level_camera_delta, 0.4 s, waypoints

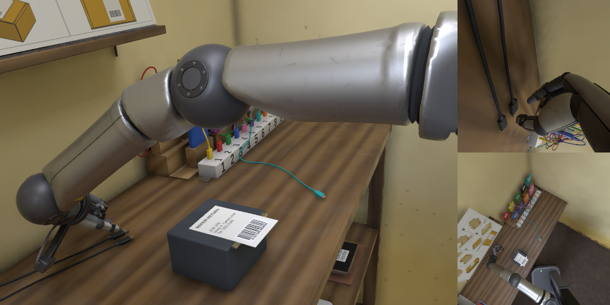R -244 390 652, 54 72 44, -63 0 77, 11, tips 12 23 104, 13 56 105, 5 36 62, -8 34 55. Base. Camera 419, -3 38 93, 100 8 0

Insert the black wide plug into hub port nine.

R500521501500498501499t500500500i500500500m500500500r500500500 B500500500
